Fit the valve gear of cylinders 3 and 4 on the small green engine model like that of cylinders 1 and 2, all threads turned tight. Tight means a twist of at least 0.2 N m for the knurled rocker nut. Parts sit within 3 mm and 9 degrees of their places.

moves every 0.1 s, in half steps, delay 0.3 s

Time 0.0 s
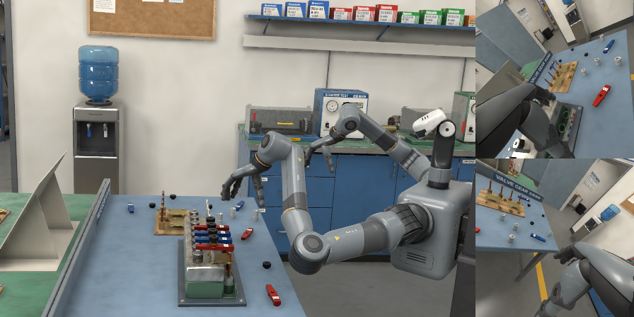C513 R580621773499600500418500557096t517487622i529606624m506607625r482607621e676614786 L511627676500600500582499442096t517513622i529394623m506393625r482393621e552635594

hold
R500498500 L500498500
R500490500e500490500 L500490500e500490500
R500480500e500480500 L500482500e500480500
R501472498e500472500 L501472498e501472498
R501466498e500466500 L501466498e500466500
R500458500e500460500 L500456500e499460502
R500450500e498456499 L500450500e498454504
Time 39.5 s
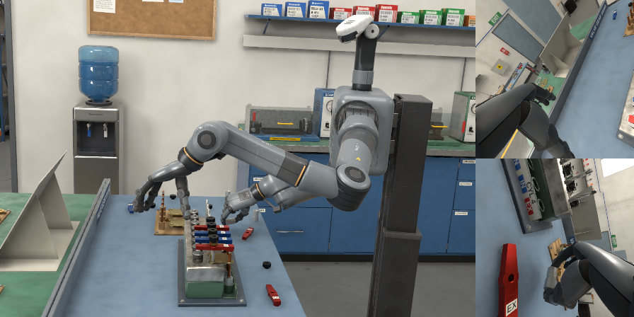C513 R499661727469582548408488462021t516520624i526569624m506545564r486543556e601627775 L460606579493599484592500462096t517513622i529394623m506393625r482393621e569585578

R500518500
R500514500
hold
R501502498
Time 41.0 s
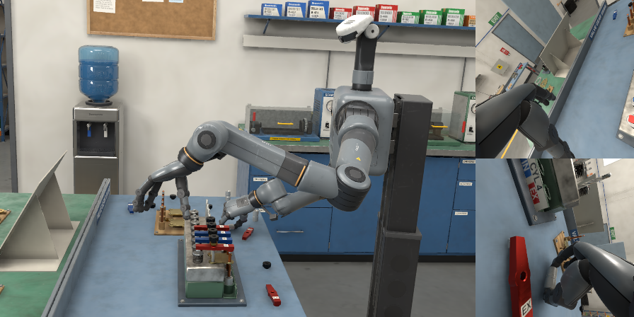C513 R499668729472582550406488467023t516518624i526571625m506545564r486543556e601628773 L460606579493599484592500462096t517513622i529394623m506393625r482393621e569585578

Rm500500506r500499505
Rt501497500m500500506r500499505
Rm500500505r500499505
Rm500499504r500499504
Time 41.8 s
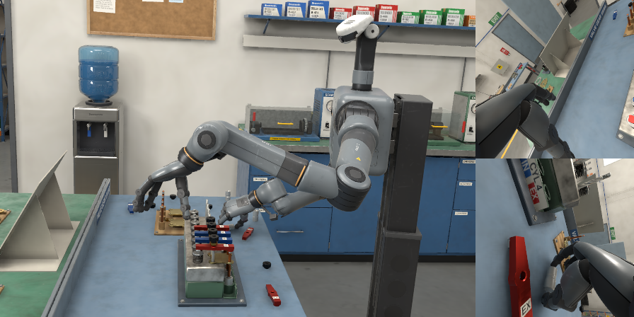C513 R499668729472582550406488467033t516513623i527579625m506544574r487541565e601628773 L460606579493599484592500462096t517513622i529394623m506393625r482393621e569585578

R496464500498492490500
R495478502496482482500t499501500
R495492502494476477500
R496496500492476476500
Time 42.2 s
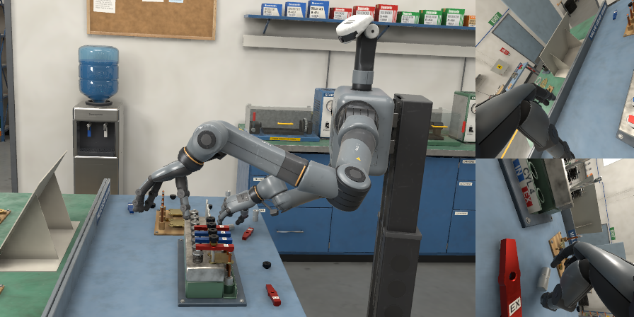C513 R499662729473583549406489467033t518512623i527579625m506544575r487540566e601628773 L460606579493599484592500462096t517513622i529394623m506393625r482393621e569585578

R496496500490476475500
R496496500491474473500
R495494502493474474500
R495496502493476474500
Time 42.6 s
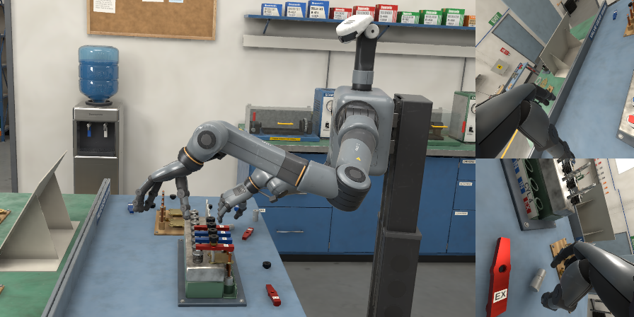C513 R498660728479588542412501452033t517512623i527579625m506544575r487540566e597627776 L460606579493599484592500462096t517513622i529394623m506393625r482393621e569585578

R496498500491476473500
R496496500490476475500
R496496500492476476500
R496496500493474474500
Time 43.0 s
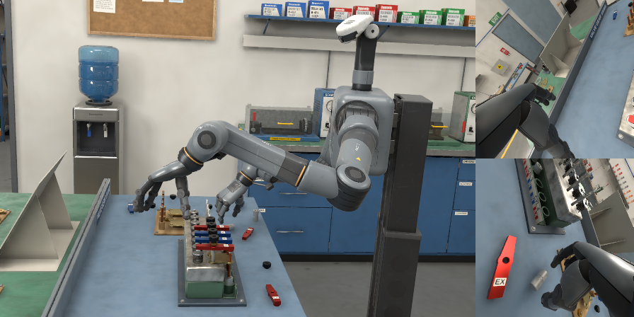C513 R497659728489594533425514436033t517512623i527579625m506544575r487540566e590624781 L460606579493599484592500462096t517513622i529394623m506393625r482393621e569585578

R494496499491474473500
R495498497490476475500
R495498497490476475500
R496496500493476474500
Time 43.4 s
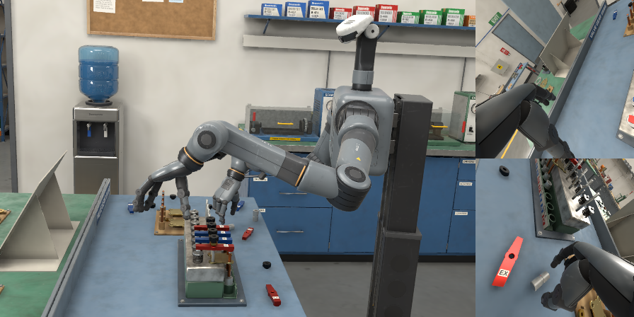C513 R497658728502596527442523422033t517512623i527579625m506544575r487540566e581621784 L460606579493599484592500462096t517513622i529394623m506393625r482393621e569585578

R496496500493476474500
R495498497490474475500
R495500497490474475500
R495498497493476474500
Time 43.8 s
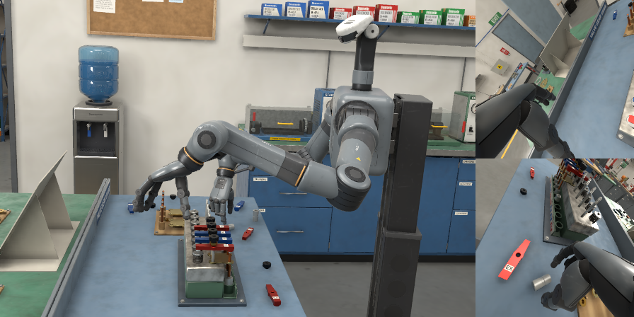C513 R496658727516596522463526411033t517512623i527579625m506544575r487540566e571618783 L460606579493599484592500462096t517513622i529394623m506393625r482393621e569585578

R494498499493476474500
R494498499492476476500
R495498497492476476500
R495498497492474476500
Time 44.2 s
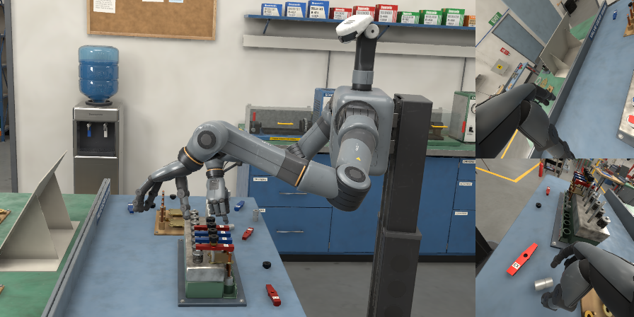C513 R496657727530593520486525404033t517512623i527579625m506544575r487540566e561614780 L460606579493599484592500462096t517513622i529394623m506393625r482393621e569585578

R497498496493474474500
R497498496493474474500e446458469
R495504497495480479500
R496514500496486487500
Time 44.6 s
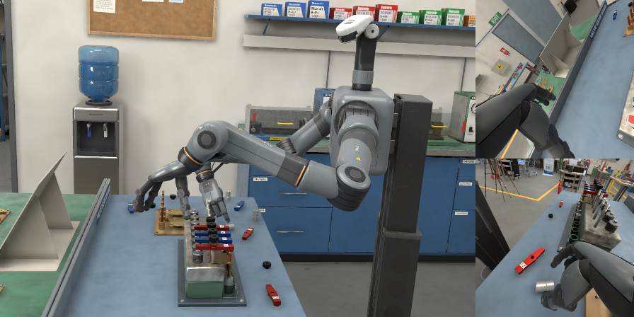C513 R495657727543588521509519402033t517512623i527579625m506544575r487540566e550608774 L460606579493599484592500462096t517513622i529394623m506393625r482393621e569585578

R500518500497492492500
R502516501499496497500
R500510500
R500506500
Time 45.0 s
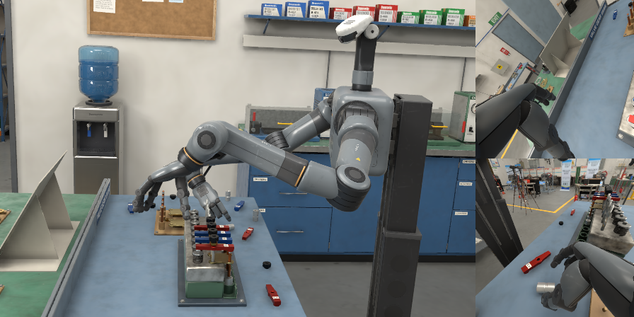C513 R494658726553581525527512404033t517513623i527579625m506544575r487540566e541601767 L460606579493599484592500462096t517513622i529394623m506393625r482393621e569585578

hold
hold
hold
Rt500506500i499495500
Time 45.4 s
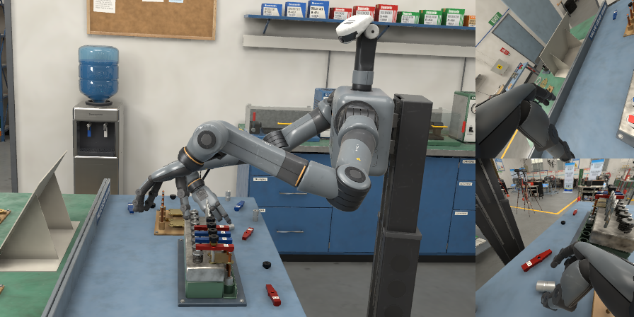C513 R494660726553581525529511405033t517513623i527579625m506544575r487540566e540600764 L460606579493599484592500462096t517513622i529394623m506393625r482393621e569585578

Rt500510500i499490500
Rt501504500i500497500
Rt501500500i500500501
Rt500503500i500497500
Rt500503500
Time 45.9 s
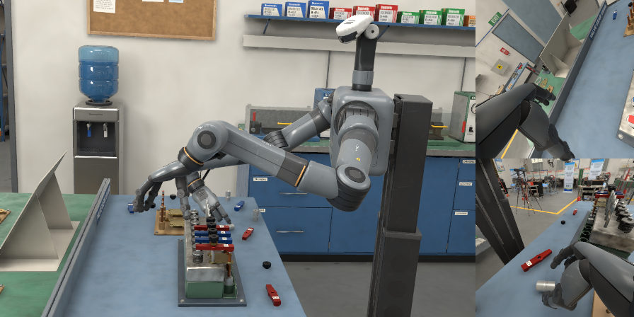C513 R494660726553581525529511405026t517517624i526575625m506544575r487540566e540600764 L460606579493599484592500462096t517513622i529394623m506393625r482393621e569585578

Rt500504500
Ri500497500
Rt500506499i499494499m500500498r500500498
Rt500501500i500499500m500500501r500500501
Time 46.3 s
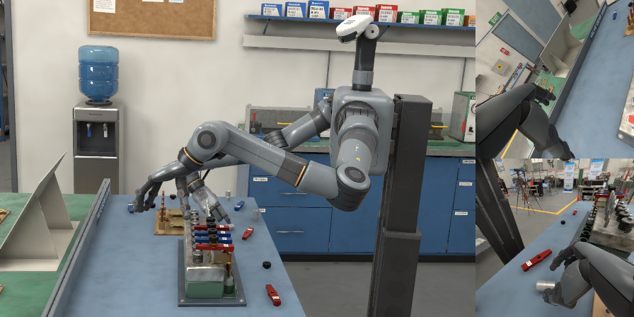C513 R494660726553581525529511405021t517520624i526571625m506544575r487540566e540600764 L460606579493599484592500462096t517513622i529394623m506393625r482393621e569585578

R499506502i500502500m500500501r500500501
R499516502
R500526500e493492487
R501534498e487486485
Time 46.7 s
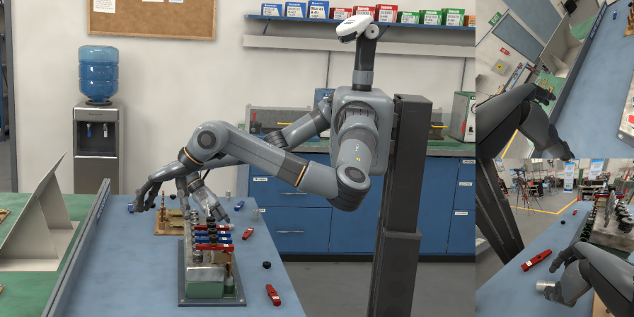C513 R494660726553581525529511405014t517525623i525566624m506544574r487540565e540600764 L460606579493599484592500462096t517513622i529394623m506393625r482393621e569585578

R500532500e487486485
R500524500e490490488
R500514500e494494495
Re496498498
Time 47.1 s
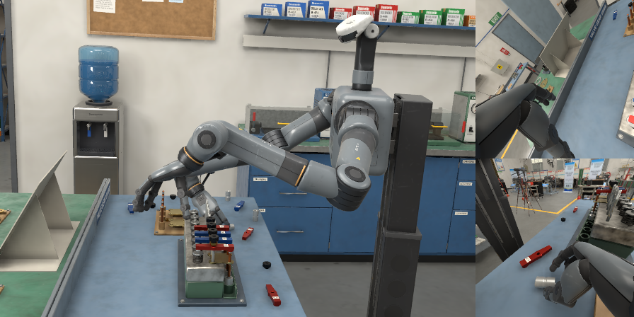C513 R494666726554581525529511405017t517523624i526570625m506544575r487540567e538599762 L460606579493599484592500462096t517513622i529394623m506393625r482393621e569585578

hold
hold
hold
Rt500505500i500496500
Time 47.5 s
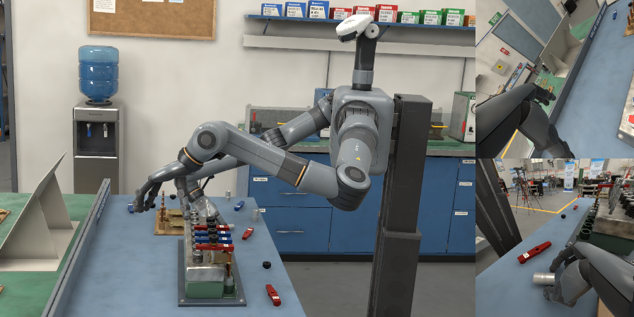C513 R494669726554581525529511405017t517523624i526569625m506544575r487540567e537597760 L460606579493599484592500462096t517513622i529394623m506393625r482393621e569585578

hold
hold
Rt499505500i500496500
Ri500496500
Rt499505500
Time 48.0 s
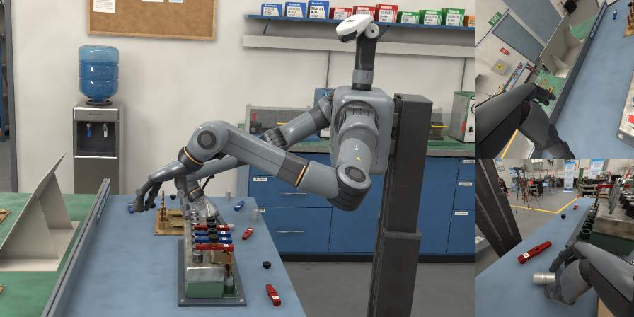C513 R494669726553581525529511405012t518526624i525566625m506544575r487540567e537597760 L460606579493599484592500462096t517513622i529394623m506393625r482393621e569585578

Rt499502499i500501500
Rt500506498i500497499m500500499r500500499
Rt500507498i500494498m500500497r500500497
hold
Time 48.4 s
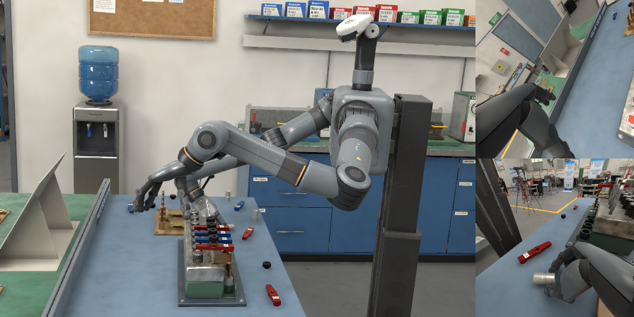C513 R494669726553581525529511405009t518528624i525563625m506544575r487540567e537597760 L460606579493599484592500462096t517513622i529394623m506393625r482393621e569585578

R500496500m500500497r500500497
R500486500m500500497r500500497
R500470500t501503499i500497499m500500497r500500497
R500454500m500500497
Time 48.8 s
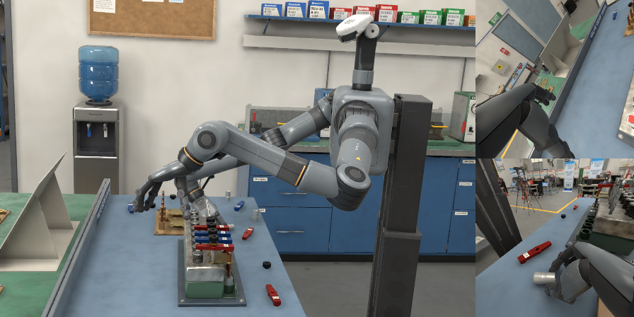C513 R494669726553581525529511405008t518529623i525563624m506544572r487541564e537597760 L460606579493599484592500462096t517513622i529394623m506393625r482393621e569585578

R501440498r500501499
R500432491
R502438483497500505500e501488538
R504456473491502518500t501504499i500496499e510494552
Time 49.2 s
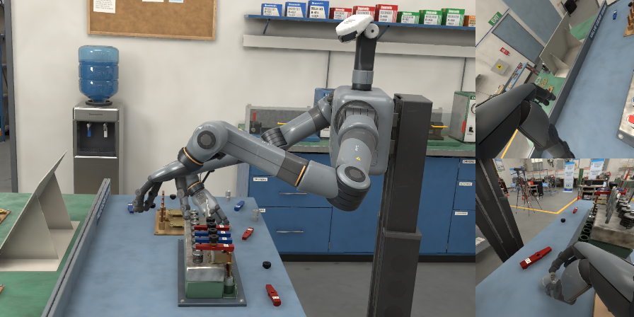C513 R494662726553581525529511405008t517530623i525563624m506544569r487541561e538598765 L460606579493599484592500462096t517513622i529394623m506393625r482393621e569585578

R506472465487504527500i500495499m500500499r500500499
R510482458485504530500t501505499m500500498r500500498
R510486453486504533500
R509488451486506533500m500500498r500501498
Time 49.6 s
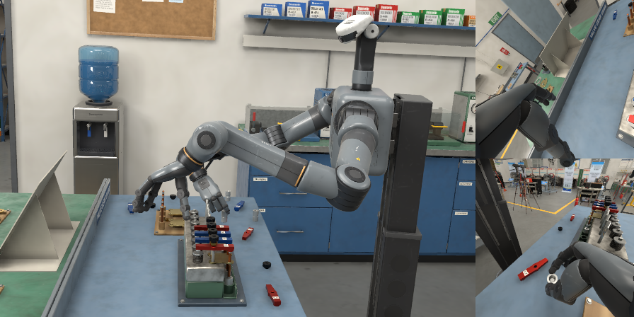C513 R495650721545586522527510404007t517530623i525563624m506544568r487541561e539596774 L460606579494599485592500462096t517513622i529394623m506393625r482393621e569585578

R507488450486506533500
R508488453486504533500
R509490451483504534500
R509490451483504534500
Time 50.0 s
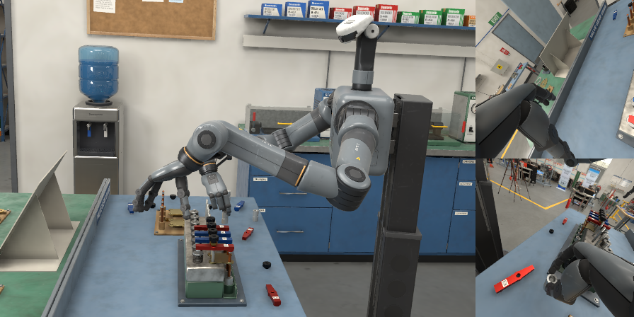C513 R496648711523597511521506403007t517530623i525563624m506544566r487542558e546601781 L460606579493599484592500462096t517513622i529394623m506393625r482393621e569585578

R511490452486504533500
R511492452486504533500
R509492451486504533500
R509492451486504533500
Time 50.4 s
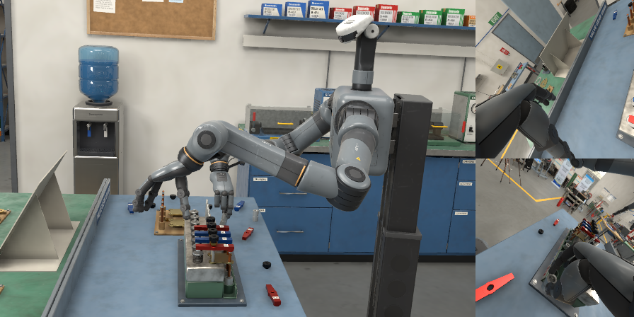C513 R496646699498600499518500402007t517530623i525563624m506544565r487542558e553606784 L460606579493599484592500462096t517513622i529394623m506393625r482393621e569585578

R509494451486504533500t500502500
R511494452485504535500t499497502i500503502m500500510r500498509
R511494452485504535500t499500502i500500502
R509494451484504532500t499501501i500499501
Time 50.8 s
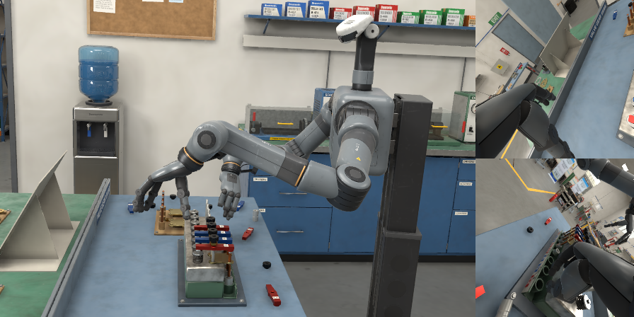C513 R497644688473596490515494401000t518535622i525558623m506544565r487542558e559611784 L460606579493599484592500462096t517513622i529394623m506393625r482393621e569585578

R509494451486504533500t499505500i499495500
R508496457487504530500t500506500i500494500
Rt500505500
Rt500505500i499494500
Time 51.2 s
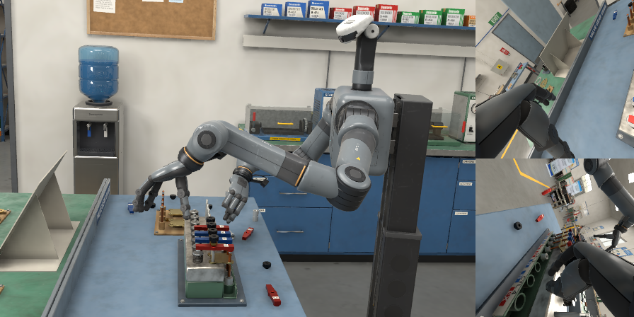C513 R498642677450584481514486402000t517535624i525559625m506544575r487540567e567617781 L460606579493599484592500462096t517513622i529394623m506393625r482393621e569585578

Rt500504499i499495499m500500499
R499500502t500507498i499492497m500500497r500500497
R503498499
R512496499t501500499i500500499r500500498
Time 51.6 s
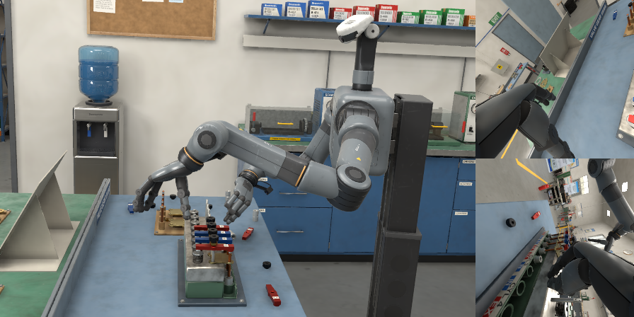C513 R499641673441578478514483402000t517540624i524553625m506544575r487540567e572621777 L460606579493599484592500462096t517513622i529394623m506393625r482393621e569585578

R519490503500502500500t501489500i501511501m500500501r500500501
R513478509500506500500t501483500i502518500m500500502r500500503
R506472514500512500500t500484500
R504484520501524503500t500490500
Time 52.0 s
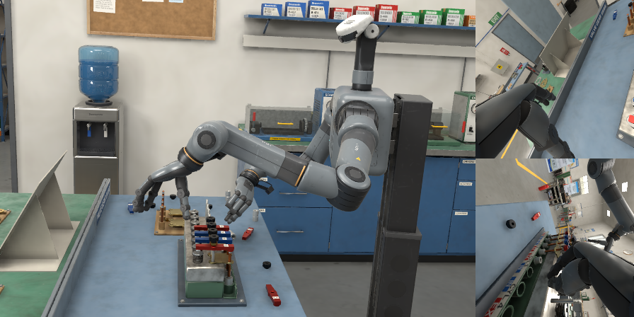C513 R500641673441578478514483402000t516540623i524552625m506544572r487540564e573621777 L460606579493599484592500462096t517513622i529394623m506393625r482393621e569585578

R501504525503534504500m500500501
R503512526504538502500
R502516528502538501500
R501516530504538502500
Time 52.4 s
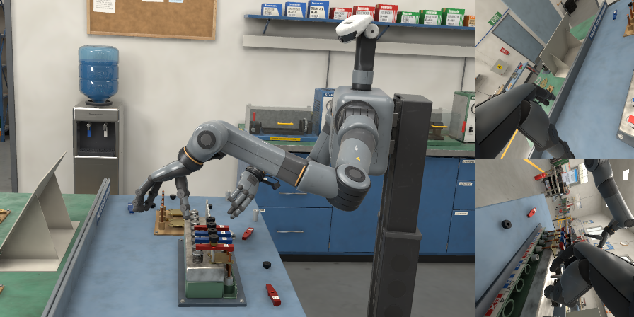C513 R501637677438577487501484401016t517524623i526569625m506544574r487540567e579624776 L460606579494599484592500462096t517513622i529394623m506393625r482393621e569585578

R500516531503538504500
R499516529503538504500e552510463
R499516529504538502500e528504480
R499516529504538502500e506500496
